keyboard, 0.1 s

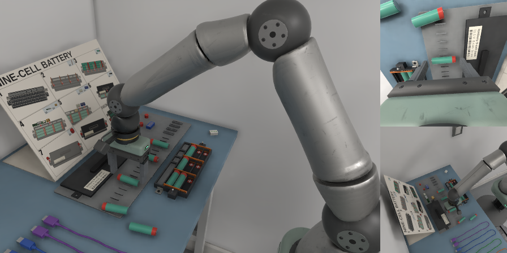R -127 539 584, 0 100 0, -93 0 37, 81. Camera 1379, 4 54 84, 100 -8 0

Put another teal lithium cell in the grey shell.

> f2
